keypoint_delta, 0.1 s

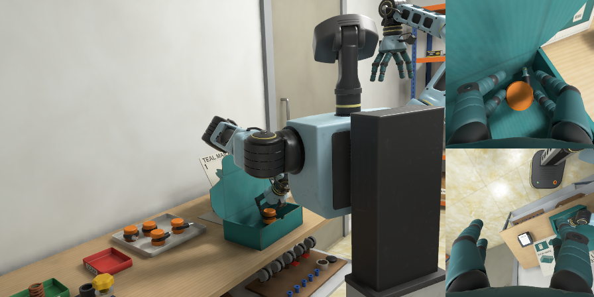R 572 67 1326, 0 100 0, -93 0 -38, 112, tips 19 -66 131, 19 66 131, -19 66 131, -19 -66 131. L 135 535 1410, -27 71 65, 93 0 38, 43, tips 19 30 131, 19 -30 131, -19 -30 131, -19 30 131. Base. Camera 607, -2 20 98, 100 7 0

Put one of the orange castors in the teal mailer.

R500500500500500500500500500 L500509500515501507486501495t500508500i500492500m500504498r500495498 B500500500
